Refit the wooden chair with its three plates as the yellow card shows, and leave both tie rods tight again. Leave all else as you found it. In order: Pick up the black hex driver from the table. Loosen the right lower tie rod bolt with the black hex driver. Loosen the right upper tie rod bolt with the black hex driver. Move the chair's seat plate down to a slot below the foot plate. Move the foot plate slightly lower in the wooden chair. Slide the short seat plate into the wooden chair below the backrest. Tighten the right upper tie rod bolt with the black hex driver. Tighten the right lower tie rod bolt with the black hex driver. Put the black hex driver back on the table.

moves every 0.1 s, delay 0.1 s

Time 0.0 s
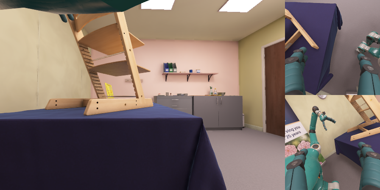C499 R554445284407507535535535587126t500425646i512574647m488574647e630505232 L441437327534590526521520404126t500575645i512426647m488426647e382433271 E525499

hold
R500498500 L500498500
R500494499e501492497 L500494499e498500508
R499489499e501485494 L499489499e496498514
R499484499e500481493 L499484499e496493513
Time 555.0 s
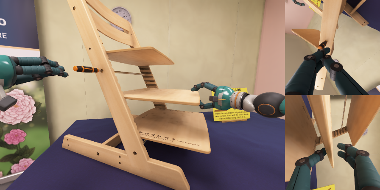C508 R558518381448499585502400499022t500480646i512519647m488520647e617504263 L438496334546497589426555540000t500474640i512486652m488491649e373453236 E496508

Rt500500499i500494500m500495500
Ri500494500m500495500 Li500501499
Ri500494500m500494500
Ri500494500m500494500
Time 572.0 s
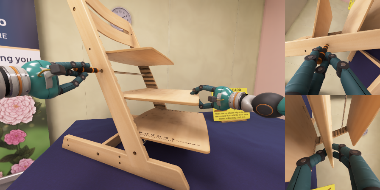C508 R557518381448499586502400499003t500484644i512505646m488505645e616505264 L454498343540494591527596494000t500488647i512463657m488487657e378465250 E496508

hold
L502499503494500489500
L503499502491500482500
L504498502491500480500
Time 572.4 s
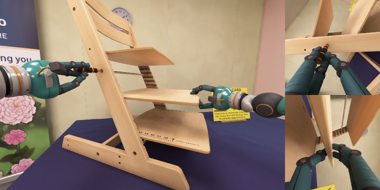C508 R557518381448499586502400499003t500484644i512505646m488505645e616505264 L454498343540495591533594491000t500488647i512463657m488487657e378465250 E496508

L503498503491500481500
L502499503493500487500
hold
hold
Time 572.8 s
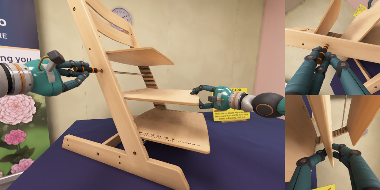C508 R557518381448499586502400499003t500484644i512505646m488505645e616505264 L456497342539496592551584482000t500488647i512463657m488487657e378467250 E496508

L501499503495500490500
L503498503492500483500
L503497503491500481500e501501502
L502497503492500482500
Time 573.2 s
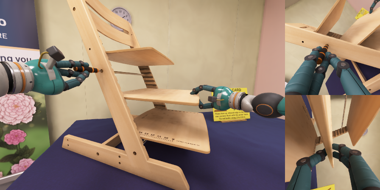C508 R557518381448499586502400499003t500484644i512505646m488505645e616505264 L456497342538496592561576478000t500488647i512463657m488487657e378468250 E496508

L501498503494500488500t500466469
L500499504497500494500m500479501
Lm500480501
Lm500479501
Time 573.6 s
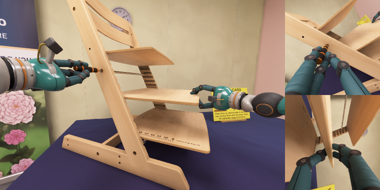C508 R557518381448499586502400499003t500484644i512505646m488505645e616505264 L457496341538496593572564473000t500488647i512463657m488487657e378468250 E496508

L500500504499500498500m500480501
L500499504497500495500m500479501
L501498503496500491500m500480501
L501498503495500489500m500479501
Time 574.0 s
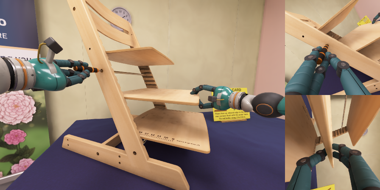C508 R557518381448499586502400499003t500484644i512505646m488505645e617505264 L457496341538497593574562472000t500488647i512463657m488487657e378468250 E496508

L501498503495500490500m500480501
L500499504497500494500m500479501
L500500504m500480501
Lm500479501
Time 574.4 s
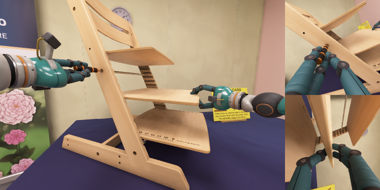C508 R557518381448499586502400499003t500484644i512505646m488505645e617505264 L458495341537497593580551469000t500488647i512463657m488487657e377468250 E496508

Lm500480501
L500500504499500498500m500479501
L500499504498500495500m500480501
L501498503497500492500m500479501
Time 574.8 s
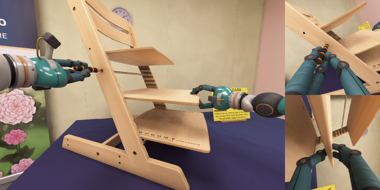C508 R557518381448499586502400499003t500484644i512505646m488505645e617505264 L458495341537497593581550469000t500488647i512463657m488487657e377468250 E496508

L501498503496500490500m500480501
L501498503496500491500m500479501
L500499504497500494500m500480501
Lm500479501
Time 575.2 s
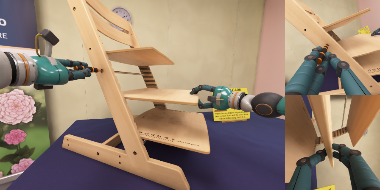C508 R557518381448499585502400499003t500484644i512505646m488505645e616505264 L458494341537498593586539467000t500488647i512463657m488487657e377469250 E496508

L500500504t500466470m500480501
Lm500479501
Lm500480501
Rt500531481i500478488 Lm500479501
Lm500480501
Lm500479501
Lm500480501
L499501504502500503500t500467470m500479501
L499503504505500510500m500480501
